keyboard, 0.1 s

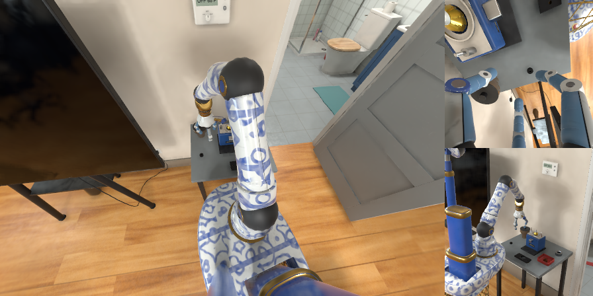R -80 633 525, 1 100 0, -67 0 -74, 71, tips 0 -50 147, 35 21 147, -34 19 147. Base. Camera 1477, 0 83 56, 100 0 0

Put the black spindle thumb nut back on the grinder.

> a6 f12 s5 q1 x21 thumb 0 6 0 index -3 -3 0 middle 3 -2 0
